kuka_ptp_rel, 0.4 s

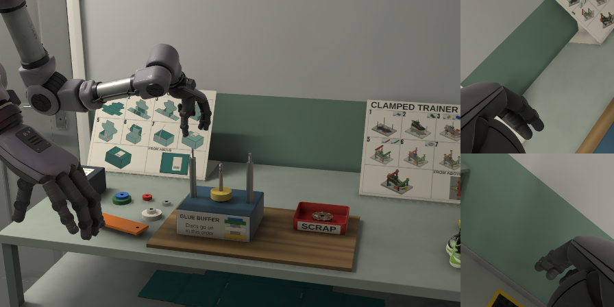R joints 8 35 122 30 -88 18, 487 -386 390, 0 0 -100, 100 0 0, 96, tips 15 -12 123, 26 105 124, 5 106 125, -16 106 122, -40 102 103. L joints 0 19 106 -16 -93 69, 421 460 264, 0 0 -100, -35 -94 0, 61, tips 15 -9 124, 24 -84 126, 5 -85 126, -11 -40 66, -27 -38 60. Torso joints 736. Base. Camera 918 -1102 763, -23 91 -33, 97 25 0

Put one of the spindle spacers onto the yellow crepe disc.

L: PTP_REL {A1 -13.06, A2 6.59, A3 -2.31, A4 4.39, A5 12.54, A6 9.66}
